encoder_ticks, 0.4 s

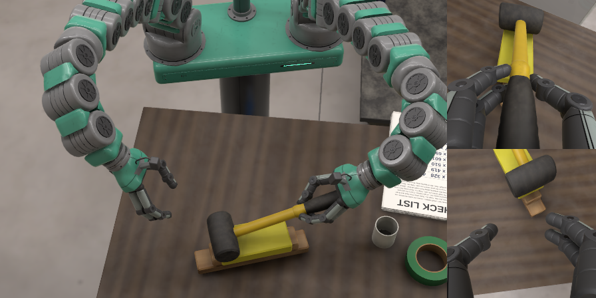R joints 29 16 -6 7 44 34 8, 752 -251 192, 18 54 -82, 95 -31 0, 60, tips 0 -39 145, 12 38 146, -12 38 146. L joints -6 20 10 5 44 34 9, 790 45 157, 3 -79 -61, -99 -12 11, 12, tips 0 15 145, 12 -20 147, -12 -8 144. Camera 1566 -163 1499, -58 3 -82, 10 99 -4
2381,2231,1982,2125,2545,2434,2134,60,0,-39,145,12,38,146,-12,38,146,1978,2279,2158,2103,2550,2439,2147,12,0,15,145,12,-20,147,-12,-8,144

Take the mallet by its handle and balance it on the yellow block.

2381,2231,1983,2125,2545,2434,2134,60,0,-39,145,12,38,146,-12,38,146,1980,2285,2167,2115,2542,2433,2078,0,0,-3,137,12,5,136,-12,-4,143
